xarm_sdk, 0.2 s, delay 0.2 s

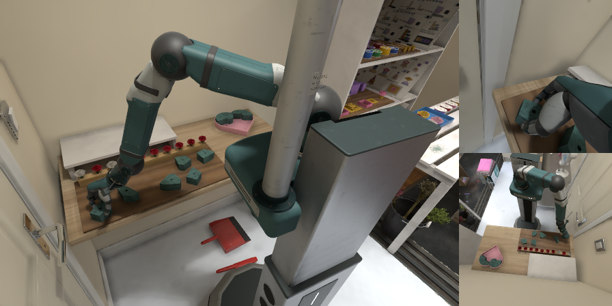R 331 556 45, -19 22 -96, 76 65 0, 26, tips 15 17 124, 15 72 125, 6 43 70. Base. Camera -331 417 734, 70 -36 -61, -41 -91 6
arm.set_servo_cartesian([330.7, 555.8, 45.5, 179.9, -16.9, 130.3])
arm.set_gripper_position(227)
arm.move_thumb(15.0, 16.9, 123.8)
arm.move_index(14.5, 71.8, 125.2)
arm.move_middle(6.5, 43.2, 69.9)
base.move(0.0, 0.0, 0.0)

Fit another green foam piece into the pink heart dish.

arm.set_servo_cartesian([330.5, 557.0, 79.5, 180.1, -11.3, 137.2])
arm.set_gripper_position(97)
arm.move_thumb(15.0, 19.9, 123.5)
arm.move_index(14.7, 68.8, 124.7)
arm.move_middle(6.4, 43.2, 69.9)
